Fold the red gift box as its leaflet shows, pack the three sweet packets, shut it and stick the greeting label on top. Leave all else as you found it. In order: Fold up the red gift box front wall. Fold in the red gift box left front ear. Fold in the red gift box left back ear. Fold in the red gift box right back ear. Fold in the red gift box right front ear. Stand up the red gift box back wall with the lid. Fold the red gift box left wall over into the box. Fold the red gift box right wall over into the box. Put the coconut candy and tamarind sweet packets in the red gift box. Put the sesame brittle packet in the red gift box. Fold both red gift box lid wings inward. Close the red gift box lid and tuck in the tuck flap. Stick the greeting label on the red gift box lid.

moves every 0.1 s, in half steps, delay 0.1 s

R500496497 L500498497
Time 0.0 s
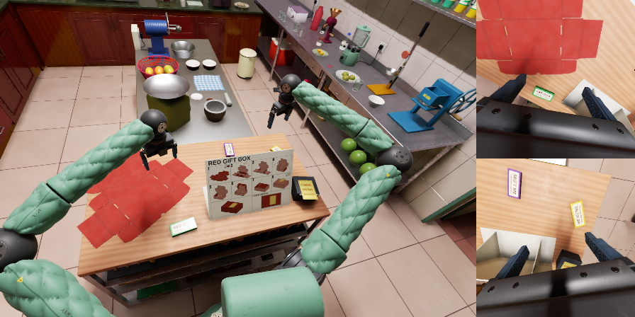C549 R575684471500600500578500562110e669646388 L446694402500600500578500562110e383659294

R500494497 L500494497
R499488496e489488509 L499488496e504498512
R499480496e489480509 L499480496e503488510
R501470494e489470509 L499472496e504480512
R502464496e489464509 L500464497e504474512
R500456497e488456510 L500456497e504466512
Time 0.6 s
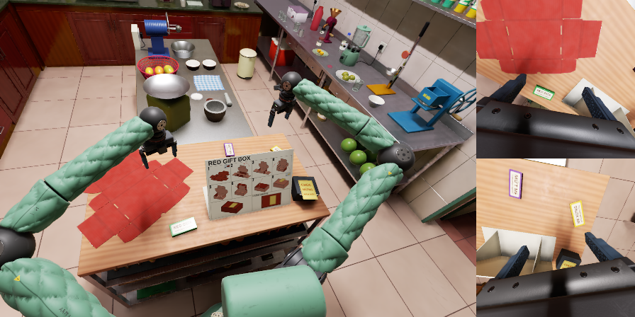C549 R575680471500600500578500562110e669643388 L446691402500600500578500562110e383656294

R499450496e488452510 L500450497e506462511
R499444496e486450509 L500444497e507460512
R500446497e486450509 L499448496e507462512
R500452497e486452509 L499454496e504464512
R499456496e488456510 L500458497e504466512
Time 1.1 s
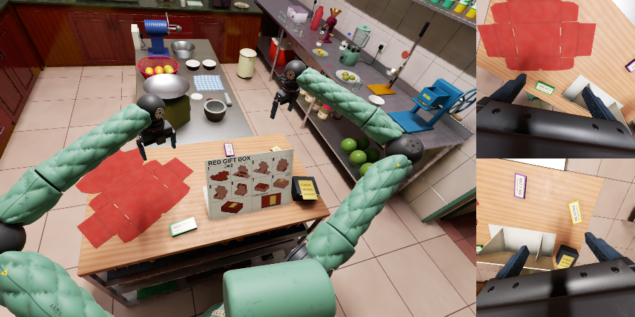C549 R575667471500600500578500562110e669631387 L446677402500600500578500562110e383644294

R499456496e488456510 L500456497e506464513
R500456497e489456509 L500456497e504464512
R500456497e488456510 L499458496e504466512
R499452496e488454510 L500454497e504464512
R499456496e488454510 L500456497e504466512
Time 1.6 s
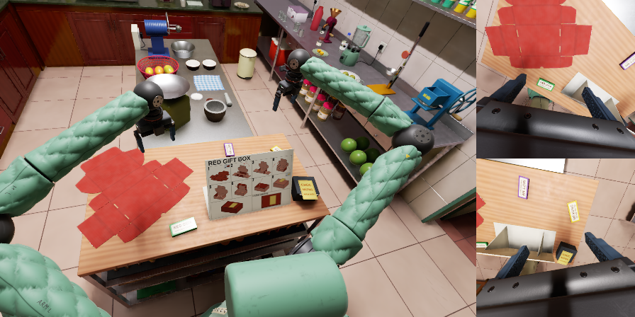C549 R575656472500600500578500562110e669620387 L446666402500600500578500562110e383633294

R500454497e488454510 L500454497e506464513
R502456496e488456510 L499456496e504466512
R501458494e489456509 L499458496e504466512
R499454496e488454510 L499456496e504464512
R499452496e488452510 L500454497e506464513
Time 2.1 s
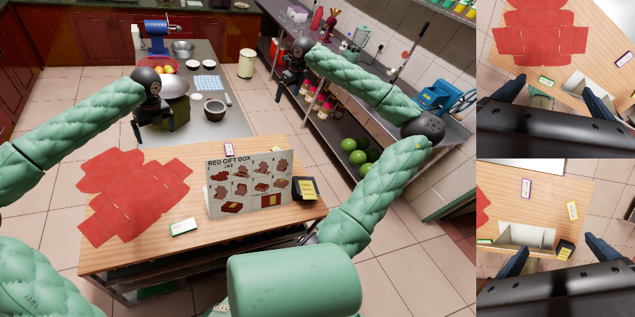C549 R575645472500600500578500562110e669608387 L446655402500600500578500562110e383621294

R499450496e486450509 L500452497e506462513
R499456496e488454510 L499456496e506466513
R500456497e488454510 L499456496e504466512
R500456497e488454510 L500456497e506464513
R501452494e488454510 L500454497e506464513
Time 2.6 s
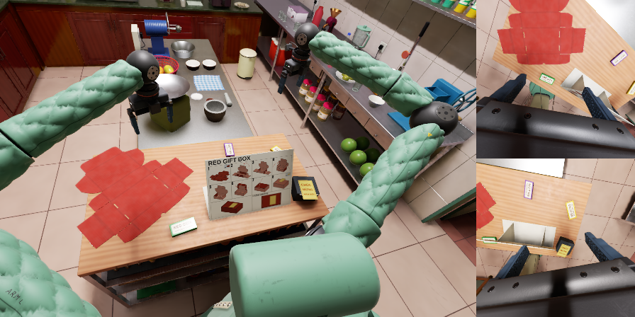C549 R575633472500600500578500562110e669596387 L446643402500600500578500562110e383610294

R501452494e488452510 L499452496e506462513
R499452496e488450510 L499452496e504462512
R499450496e485450510 L501452494e506462513
R499452496e485452510 L499454496e506464513
R501456494e488456510 L499458496e506466513
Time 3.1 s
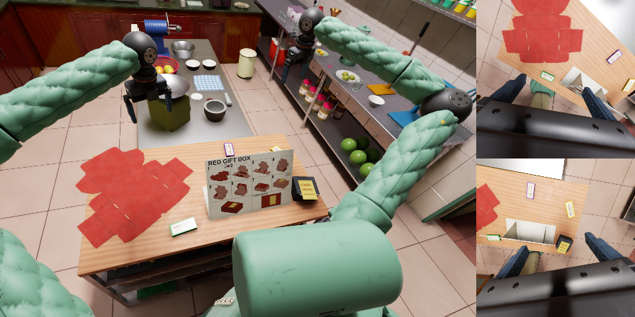C549 R575621472500600500578500562110e669584387 L446631402500600500578500562110e383598294

R500458497e488456510 L500460497e506466513
R500464497e489458512 L500464497e506468513
R501472494e489464512 L499472496e504476515
R501480494e488474510 L499480496e504486515
R499488496
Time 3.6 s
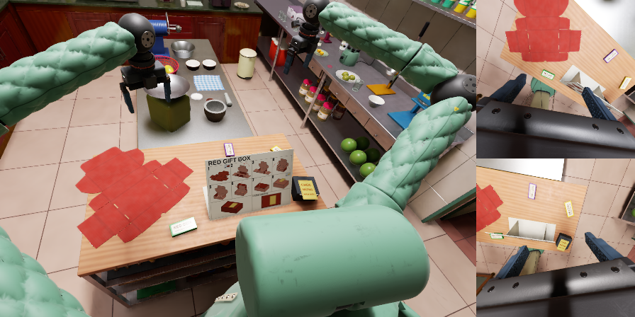C549 R575612472500600500578500562110e669574387 L446622402500600500578500562110e383587294

hold
hold
hold
hold
L501494494 B500499501
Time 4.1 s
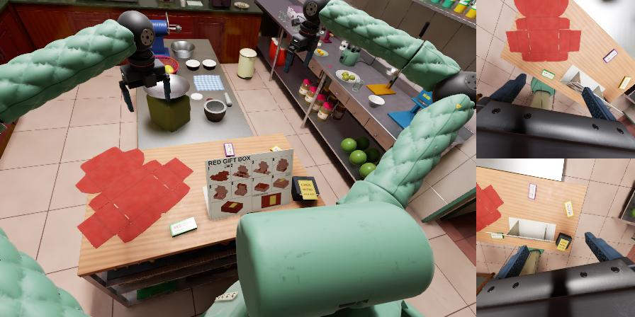C549 R575611472500600500578500562110e669573387 L446621402500600500578500562110e382586294

B498494507
B496487517
B494479528
B492471537
B490464546
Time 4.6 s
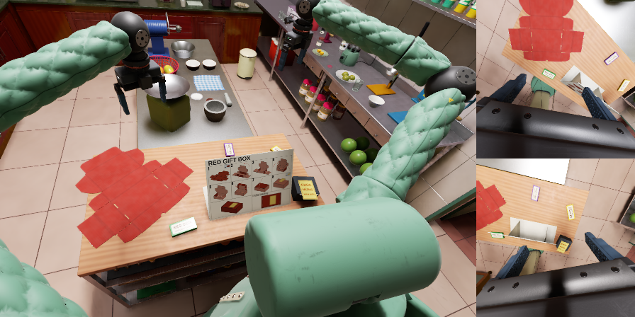C549 R567611475500600500574500567110e668574395 L443621398500600500574500567110e386586288

B489460551
B488457556
B489457556
B489457555
B489459552
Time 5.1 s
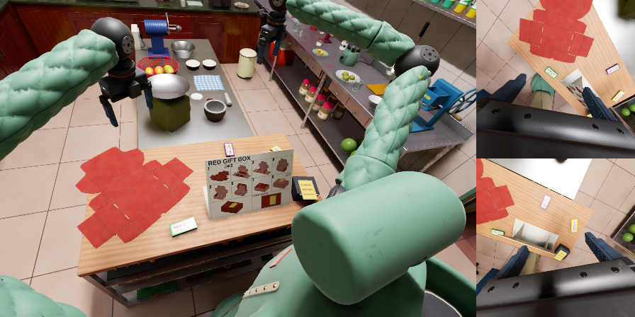C549 R543611486500600500559500580110e657573426 L438621384500600500559500581110e402586265

B490463548
B492469541
B493475533
B495484521
B497492511
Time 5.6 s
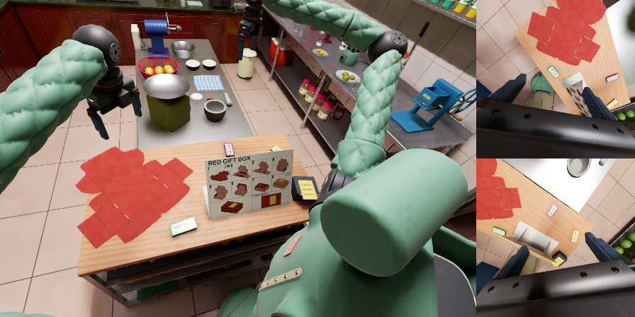C549 R523611490500600500546500589110e644573450 L434621374500600500546500589110e419586249

hold
hold
hold
hold
R506498501
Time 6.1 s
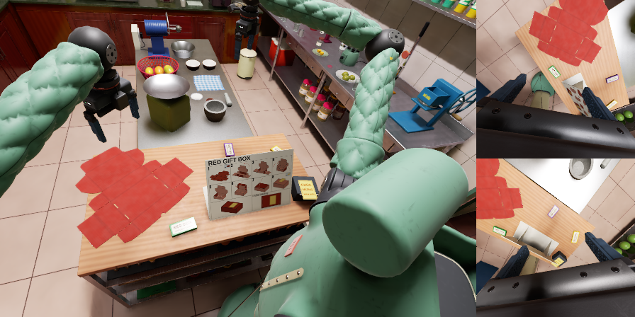C549 R521610489500600500545500589110e642573452 L433621372500600500545500589110e421586247

hold
hold
hold
hold
hold
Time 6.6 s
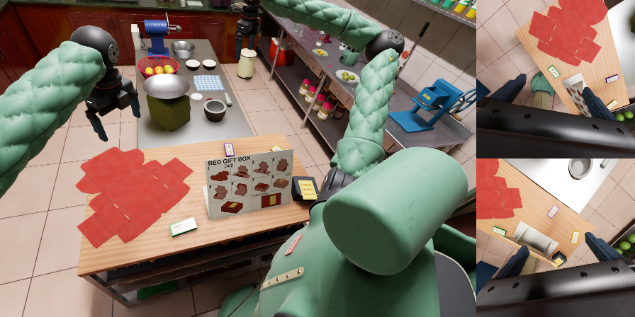C549 R521611489500600500545500589110e642573452 L434621372500600500545500589110e421586247

hold
R504498499
R506498501500502503500
R508498501500506503500
R510498502500506503500
